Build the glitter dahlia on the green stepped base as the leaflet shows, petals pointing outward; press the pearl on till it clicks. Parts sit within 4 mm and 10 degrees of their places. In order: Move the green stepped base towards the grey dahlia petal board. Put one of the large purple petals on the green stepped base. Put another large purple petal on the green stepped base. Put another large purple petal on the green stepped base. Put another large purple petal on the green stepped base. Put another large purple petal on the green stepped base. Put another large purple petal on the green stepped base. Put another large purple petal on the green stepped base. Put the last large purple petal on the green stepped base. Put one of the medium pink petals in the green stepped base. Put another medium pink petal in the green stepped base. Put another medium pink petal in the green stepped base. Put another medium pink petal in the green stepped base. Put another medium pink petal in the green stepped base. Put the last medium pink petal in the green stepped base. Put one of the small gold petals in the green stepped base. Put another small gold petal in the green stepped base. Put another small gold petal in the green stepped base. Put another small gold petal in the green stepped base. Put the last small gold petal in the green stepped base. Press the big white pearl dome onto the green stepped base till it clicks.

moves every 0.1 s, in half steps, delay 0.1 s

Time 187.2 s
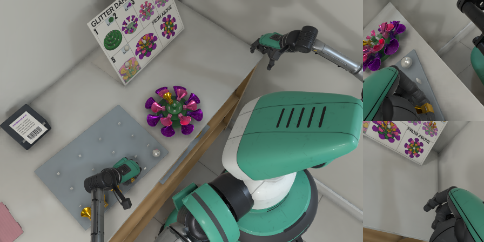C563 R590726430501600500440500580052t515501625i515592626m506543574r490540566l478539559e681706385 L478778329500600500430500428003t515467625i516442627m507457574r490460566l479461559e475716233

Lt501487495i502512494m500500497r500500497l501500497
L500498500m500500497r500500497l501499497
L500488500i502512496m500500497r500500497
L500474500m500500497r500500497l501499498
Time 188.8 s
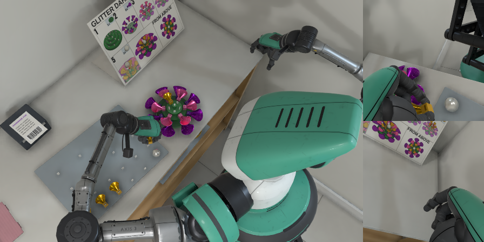C563 R590726431501600500440500580052t515501625i515592626m506543574r490540566l478539559e680706385 L496758364499600503401500483002t516466625i516442626m507455563r490458556l478458551e455697282

L559500614504560500500e523488669
L559502614506560499500e541504665
L559500614506558499500e559512656
L557502610504556500500e577520652
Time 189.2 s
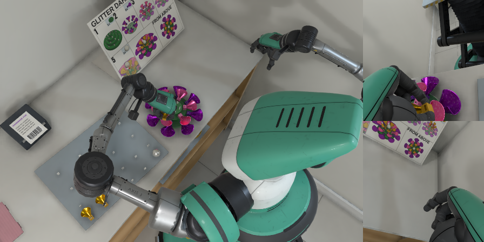C563 R590726430501600500440500580052t515501625i515592626m506543574r490540566l478539559e680706385 L508758388502600505404501526002t516465625i516442626m507455563r490457555l478458551e463697316

L551502598504550500500e583520627
L541506578504540500500e579522600
L526510550504526500500e556518562
L512514525503514501500e533512533
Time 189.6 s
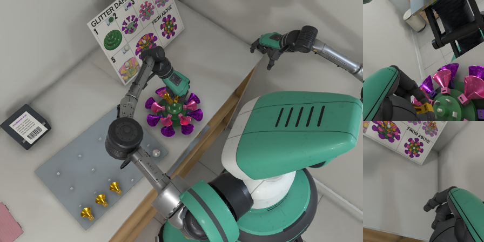C563 R590726431501600500440500580052t515501625i515592626m506543574r490540566l478539559e680706385 L517760405505600506415501553002t516465625i516442626m507455563r490457555l478458551e479701338

L502516508e512506512
L498516501
L500512500
L500510500
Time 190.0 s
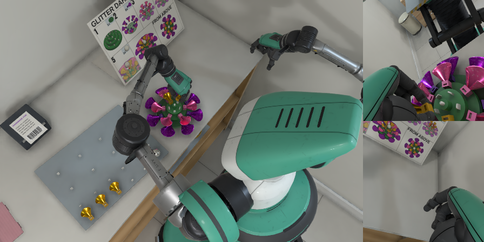C563 R590726430501600500440500580052t515501625i515592626m506543574r490540566l478539559e680706385 L517763406505600507416500555002t516465625i516442626m507455563r490457555l478458551e480703339

hold
hold
hold
hold
L500502500496498502500
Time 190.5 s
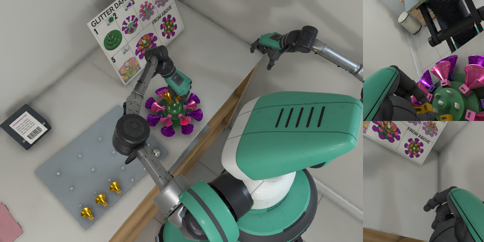C563 R590726430501600500440500580052t515501625i515592626m506543574r490540566l478539559e680706385 L517763406505600507416500555002t516465625i516442626m507455563r490457555l478458551e480703339

L501504502493496503500
hold
L501504502496498502500
L500508500
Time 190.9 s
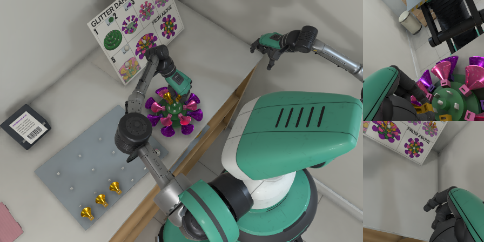C563 R590726431501600500440500580052t515501625i515592626m506543574r490540566l478539559e680706385 L518764406503600503415501553002t516465625i516442626m507455563r490457555l478458551e482704341

L501512497t502488496
L501514497
L500514500
L500514500
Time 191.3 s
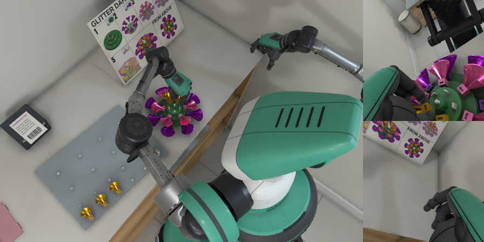C563 R590726430501600500440500580052t515501625i515592626m506543574r490540566l478539559e680706385 L518767406503600503415501553002t516465624i516442626m507455563r490457555l478458551e482705341

L500514500
L500510500
hold
hold
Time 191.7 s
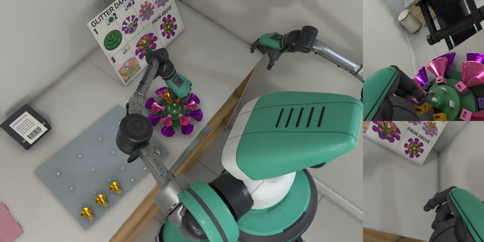C563 R590726430501600500440500580052t515501625i515592626m506543574r490540566l478539559e680706385 L518769406503600503415501553002t516465624i516442626m507455563r490457555l478458551e482706341

hold
hold
hold
hold
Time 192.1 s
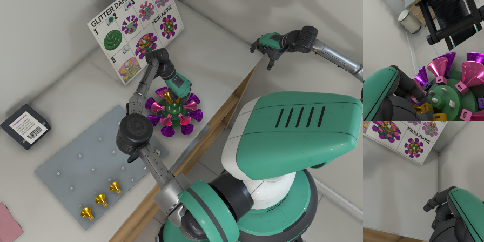C563 R590726430501600500440500580052t515501625i515592626m506543574r490540566l478539559e680706385 L518769406503600503415501553002t516465624i516442626m507455563r490457555l478458551e482706341

Lt502491497i501509497
Lt501496499i500504499
Lt500501500i500499500
Lt500501500
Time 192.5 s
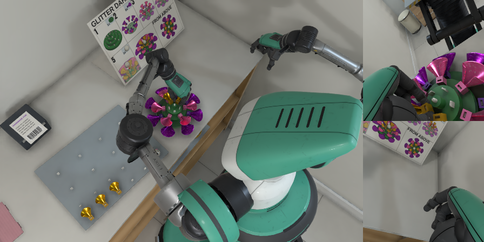C563 R590726430501600500440500580052t515501625i515592626m506543574r490540566l478539559e680706385 L518769406503600503415501553003t516467625i516442626m507455563r490457555l478458551e482706341

Lt500501500i500498500
Lt500502500i500497500
Lt500504500i499495500
Li499495500
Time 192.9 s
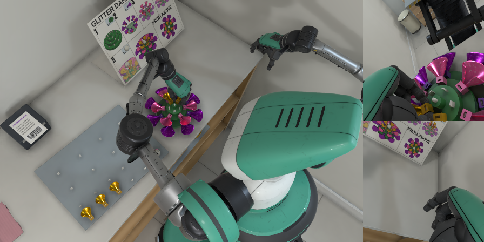C563 R590726430501600500440500580052t515501625i515592626m506543574r490540566l478539559e680706385 L518769406503600503415501553006t516468624i516440625m507455563r490457555l478458551e482706341

Lt500504500i499495500
Lt501504500i500495501
hold
L497496499t500504500
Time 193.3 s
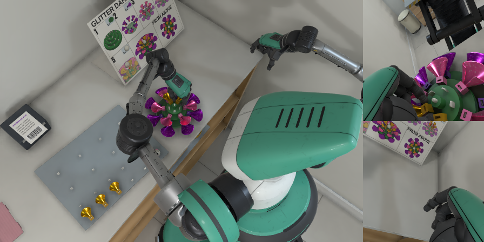C563 R590726430501600500440500580052t515501625i515592626m506543574r490540566l478539559e680706385 L518769406503600503415501553008t516469624i516437625m507455563r490457555l478458551e482706341

L497490499
L498478501t500504501i500499500
L500470500t500504501i500502500
L497466495499498498500t500501501m500500501r500500501
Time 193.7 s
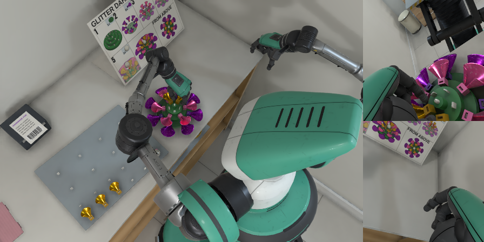C563 R590726431501600500440500580052t515501625i515592626m506543574r490540566l478539559e680706385 L518765406503600503415501553014t516474625i516434626m507455563r490457555l478458551e482705341

L493466486499494498500t500497500m500501505r500501502l500501501
L478472464498484501500t499496500m500502507r500502506l501502505
L465480439498474501500i499501499m500501504r500501504l501503505
L448488414500462500500m500500502r500501506l501501505
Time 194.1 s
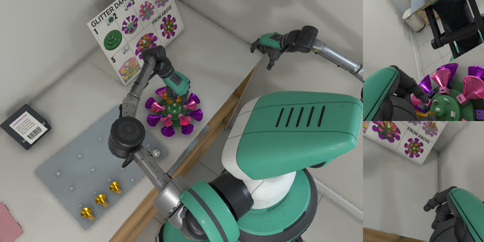C563 R590726431501600500440500580052t515501625i515592626m506543574r490540566l478539559e680706385 L514759399502600502410500544009t515470625i516436626m507457569r490459560l478460555e473701332

L439494394499454498500m499500502r500501504l500500503
L434498385497450499500r500500504l500500503e423492348
L433498383497450499500m500500502r500500502e443490339
L433500383497450499500m500500502r500500502
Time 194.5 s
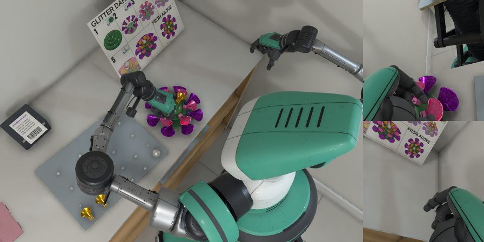C563 R590726430501600500440500580052t515501625i515592626m506543574r490540566l478539559e680706385 L500759377501600503401500511008t515470625i515436625m506457571r490460565l478461559e457699302

L433500383497450499500m500500502l501500501
L434500385497450499500m500500502
L432498386497450499500m500500502
L432500384496450500500m500499502
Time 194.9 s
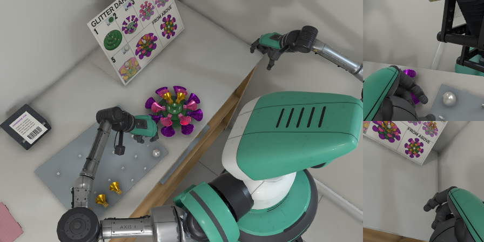C563 R590726430501600500440500580052t515501625i515592626m506543574r490540566l478539559e681706385 L486759353500600502403501475008t515470625i515436625m506457573r490460566l479461559e456704267

L432500384496448500500
L432500386497450499500
L433500388497452499500e585546380
L441506400496456500500e580544407
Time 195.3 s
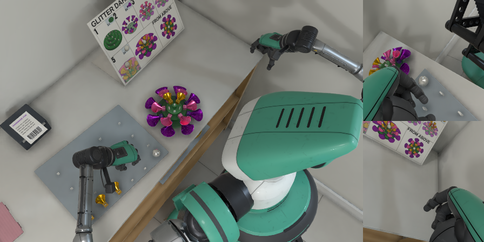C563 R590726430501600500440500580052t515501625i515592626m506543574r490540566l478539559e680706385 L472759330500600501418501443009t515470625i515436625m506456574r490460566l479461559e471712237

L452514417496464500500
L467524445497478499500
L481536469498488501500
L490540489
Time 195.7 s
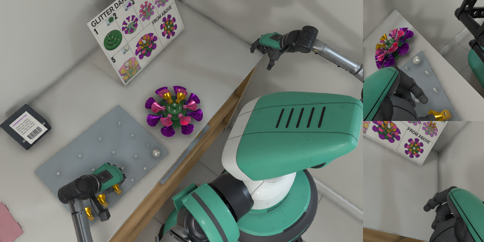C563 R590726430501600500440500580052t515501625i515592626m506543574r490540566l478539559e680706385 L465763317501600500430501428009t515470625i515436625m506456574r490460566l479461559e481717227

L496540497
L500532500
L500522500
L500510500
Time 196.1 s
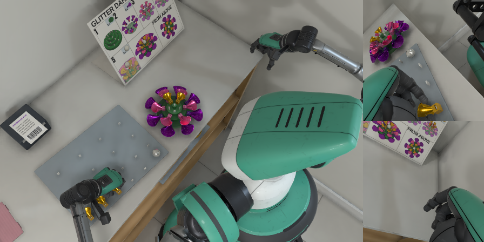C563 R590726430501600500440500580052t515501625i515592626m506543574r490540566l478539559e680706385 L465770317500600500431500428009t515470625i515436625m506456574r490460566l479461559e481716227

L500504500
hold
hold
L504508503t500502499i500498500
L509518505
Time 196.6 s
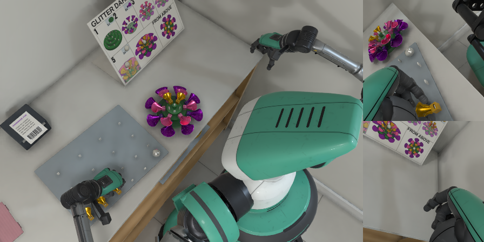C563 R590726430501600500440500580052t515501625i515592626m506543574r490540566l478539559e680706385 L465771317500600500431500428009t515470625i515436625m506456574r490460566l479461559e481716227

L511528504t500502500
L508530503
L504526503
L503520501e501508502
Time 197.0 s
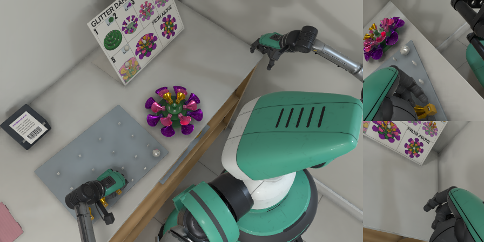C563 R590726430501600500440500580052t515501625i515592626m506543574r490540566l478539559e680706385 L467777318500600500430500428012t515472624i515435625m506456574r490460566l479461559e480715228

Le502508499
hold
hold
hold
Lt500494500i500504500
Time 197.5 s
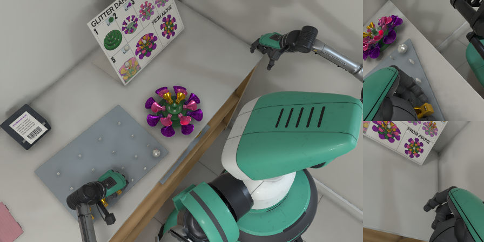C563 R590726430501600500440500580052t515501625i515592626m506543574r490540566l478539559e680706385 L467778318500600500431500428012t515472624i515435625m506456574r490460566l479461559e480716228

hold
Lt500494500i500504500
Lt500495500i500504500
Lt500500499i500504500
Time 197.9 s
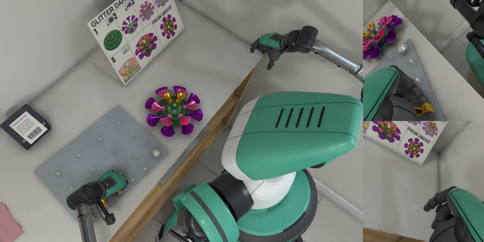C563 R590726430501600500440500580052t515501625i515592626m506543574r490540566l478539559e680706385 L467778318500600500431500428004t515467625i515439625m506456574r490460566l479461559e481716228

L500500500t500501499i501505500
Lt500495499i500503499
Lt501489498i501506498m500500498r500500498l500500499
Lt501485496i501509496m500500497r500500497l500500497
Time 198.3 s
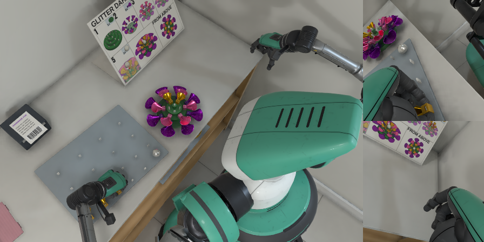C563 R590726430501600500440500580052t515501625i515592626m506543574r490540566l478539559e680706385 L467779318500600500431500428002t515466625i516441625m506456574r490460566l479461559e480716228

Li502510496m500500497l501500497
L500492500t501488496m500500497r500500497
L500480500m500500497r500500497l501499498
L500464500m500500497l500500498
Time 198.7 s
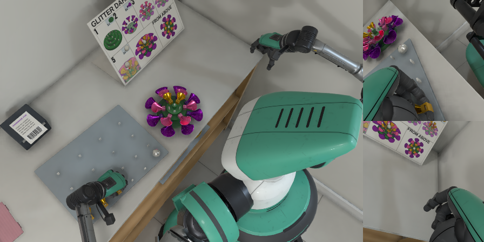C563 R590726430501600500440500580052t515501625i515592626m506543574r490540566l478539559e680706385 L467777318500600500431500428001t515464624i516441625m507456570r490460562l479460556e481716228

L501448502m500500497r500500497l500500498
L502436504500498500500m500500497l500500498
L502434510500496500500m500500497r500499497l500499498
L508442531500490500500
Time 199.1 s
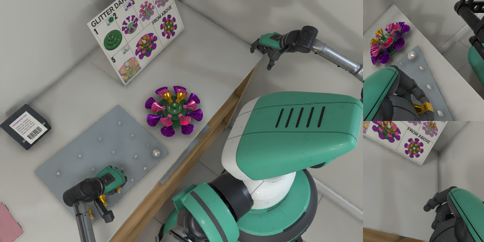C563 R590726430501600500440500580052t515501625i515592626m506543574r490540566l478539559e680706385 L467765318500600500432500427001t515464624i516440625m507456566r490460559l479460553e481716227

L518454562500480500500m500500497r500499498l500499498
L530472592500468500500
L541488614503458501500
L549496625504454503500t502490497m500499499r500499499l500499499
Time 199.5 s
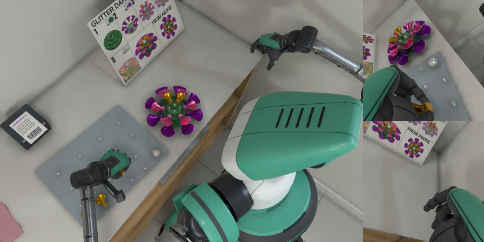C563 R590726430501600500440500580052t515501625i515592626m506543574r490540566l478539559e680706385 L472758336499600499448499415001t515464624i516440625m507456563r490459557l478459551e473713235

L553498630504452503500
L558498627504452503500
L562500626504452505500r499498499e438460625
L566500624504450505500
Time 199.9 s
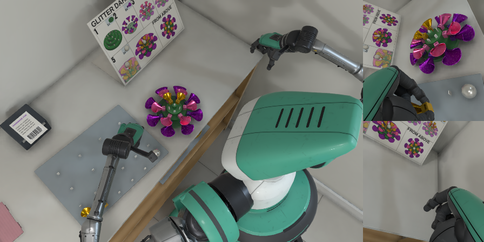C563 R590726430501600500440500580052t515501625i515592626m506543574r490540566l478539559e680706385 L484759361497600499480498402002t516464624i516441625m507455563r490458556l478458551e459706256

L568498620504450505500
L573500616502452504500
L574500613502452504500
L571502603502454504500e525474670
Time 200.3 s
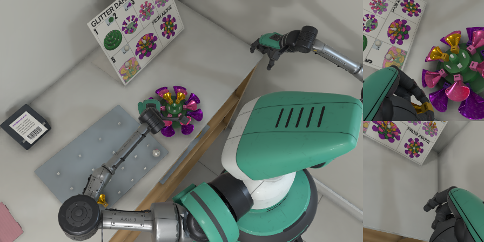C563 R590726430501600500440500580052t515501625i515592626m506543574r490540566l478539559e680706385 L498758385495600498514498401002t516464624i516441625m507455563r489457556l478458551e455698292

L564504587502460504500e537482644
L547508562502472504500e536492603
L527514534502484504500e524502560
L510516513501492502500e510506526
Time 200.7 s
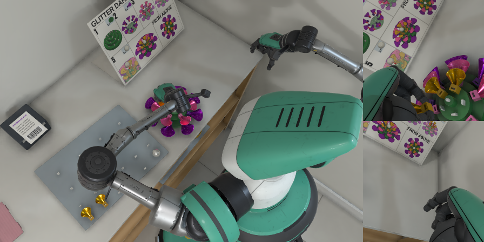C563 R590726431501600500440500580052t515501625i515592626m506543574r490540566l478539559e680706385 L508760399493600497535499406002t516464624i516441625m507455563r489457556l478458551e462696314

L504518503e506504513
L500518500e499508503
L500512500
L500508500
